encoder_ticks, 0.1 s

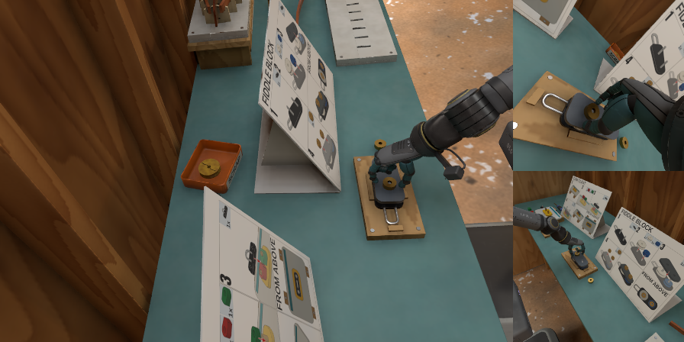R joints -53 15 -35 115 -31 27 62, 496 106 61, -1 0 -100, 96 -30 -1, 24, tips 12 13 104, 12 65 105, 6 36 62. Torso joints 463. Base. Camera 677 622 724, 10 -65 -76, -99 -2 -12
1451,2216,1651,3357,1700,2351,2756,24,12,13,104,12,65,105,6,36,62,463,0,0,2048

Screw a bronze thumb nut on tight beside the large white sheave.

1706,2164,1855,3394,1946,2225,2240,25,12,13,104,12,65,105,6,36,62,463,0,0,2048
